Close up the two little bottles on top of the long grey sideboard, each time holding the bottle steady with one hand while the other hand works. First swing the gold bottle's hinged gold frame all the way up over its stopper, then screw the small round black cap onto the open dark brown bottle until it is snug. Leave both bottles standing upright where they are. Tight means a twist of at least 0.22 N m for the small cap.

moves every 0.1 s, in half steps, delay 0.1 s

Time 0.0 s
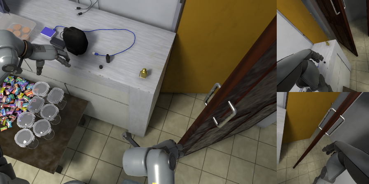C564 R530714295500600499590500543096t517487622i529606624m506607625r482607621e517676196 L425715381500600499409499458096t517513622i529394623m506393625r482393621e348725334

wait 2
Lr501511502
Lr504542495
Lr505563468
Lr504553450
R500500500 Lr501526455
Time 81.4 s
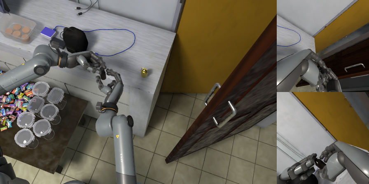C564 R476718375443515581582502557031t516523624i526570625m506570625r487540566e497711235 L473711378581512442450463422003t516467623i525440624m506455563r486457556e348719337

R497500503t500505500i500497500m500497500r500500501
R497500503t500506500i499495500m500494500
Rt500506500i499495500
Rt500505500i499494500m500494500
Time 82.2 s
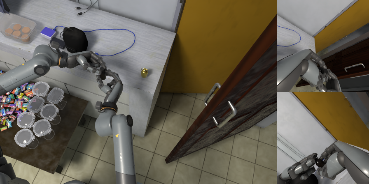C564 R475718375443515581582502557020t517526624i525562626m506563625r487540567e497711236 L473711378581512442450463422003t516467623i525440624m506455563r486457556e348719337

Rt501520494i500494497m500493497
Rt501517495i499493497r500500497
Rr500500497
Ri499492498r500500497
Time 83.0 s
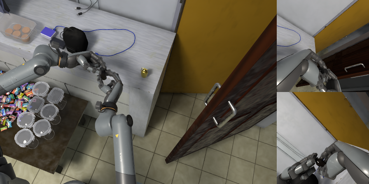C564 R475718375443515581582502557017t516529623i525563625m506563625r487540560e497711236 L473711378581512442450463422003t516467623i525440624m506455563r486457556e348719337

Rt500499500i500502500
Rt500498500i500502500m500502500
Rt500498500i500502500m500502500
Rt500496500i500503500m500504500
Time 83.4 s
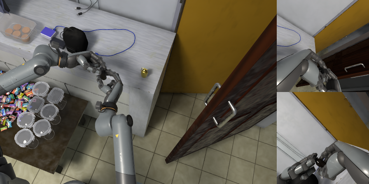C564 R475718375443515581582502557022t516527624i525565625m506565625r487540562e497711236 L473711378581512442450463422003t516467623i525440624m506455563r486457556e348719337

Rt500497500
Ri500502500m500503500r500500501
Ri500502500r500500503
Rt501500500r500500503
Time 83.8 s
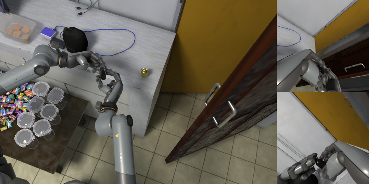C564 R475718375443515581582502557028t516524623i525568625m506569625r487540563e497711236 L473711378581512442450463422003t516467623i525440624m506455563r486457556e348719337

R502500499r500500503
R503498497 Lt505487496
hold
hold
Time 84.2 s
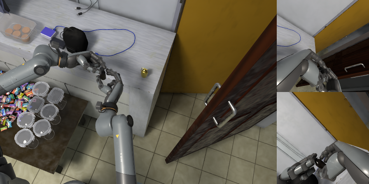C564 R476718375443515581582502557029t517524624i526569625m506569625r487540566e497711236 L473711378581512442450463422003t517467623i525440624m506455563r486457556e348719337

hold
hold
R499500498
Rt500503500i500497500m500497500
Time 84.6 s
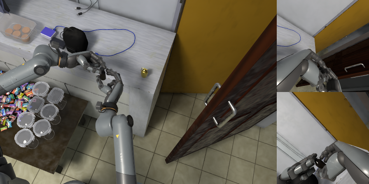C564 R476718375443515581582502558029t517524624i526569625m506569625r487540566e497711236 L473711378581512442450463422003t518468623i525440624m506455563r486457556e348719337

Rt500505500i499495500m500495500
Rt500505500i499495500m500495500
Rt500499500i499494500m500495500
Rt500498500i499494500m500495500 Lt502487496
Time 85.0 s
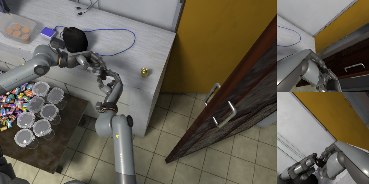C564 R476718375443515581582502558021t517527624i525564625m506564625r487540566e497711235 L473711378581512442450463422003t518467623i525440624m506455563r486457556e348719337

Ri500499500m500495500
Rm500494500
Rt500502499i500497499m500499499
Rt501509498i499494498m500497498
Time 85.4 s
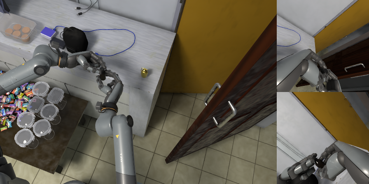C564 R476718375443515581582502557020t517524624i525563625m506560625r487540566e497711236 L473711378581512442450463422003t517467623i525440624m506455563r486457556e348719337

Rt501515497i499491498m500495497r500500497
Rt501518496i499490498m500493497
Rt501516496i499491497r500500497
Ri499490497m500492497r500500497
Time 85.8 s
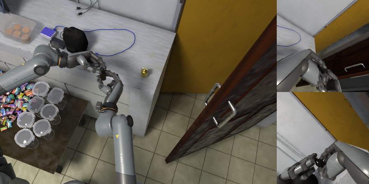C564 R476718375443515581582502557017t516527623i525561625m506560624r487540563e497711236 L473711378581512442450462422003t517467623i525440624m506455563r486457556e348719337

Rr500500497
hold
Rt502519495i499489496m500491496r500500497
Rt504529489i499484493m500486493
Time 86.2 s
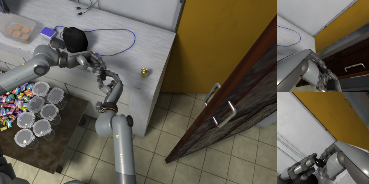C564 R476718375443515581582502557016t516527623i525561625m506560624r487540560e497711236 L473711378581512442450462422003t517467623i525440624m506455563r486457556e348719337

Rt504532487i499482492m500485492r500501498
Rt504533487i498481493m500484493r500501498
Rm500484493
Rr500501499
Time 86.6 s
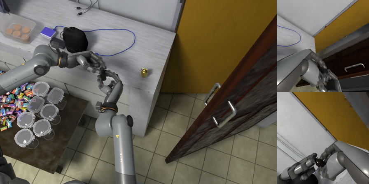C564 R476718375443515581582502557015t516528623i525560625m506559625r487541557e497711236 L473711378581512442450462422003t517467623i525440624m506455563r486457556e348719337

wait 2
Rt507544477i498474488m500478487
Rt508548474i498472487m500476486r500501499
Rt508549472i498470486m500474485
hold
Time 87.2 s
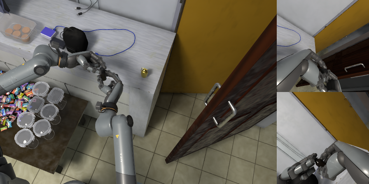C564 R476718375443515581582502557014t516529623i525560625m506559624r487542557e497711236 L473711378581512442450463422003t517467623i525440624m506455563r486457556e348719337

hold
Ri498471485
hold
hold
L500500500498506501500t503480493i499518493r500500501
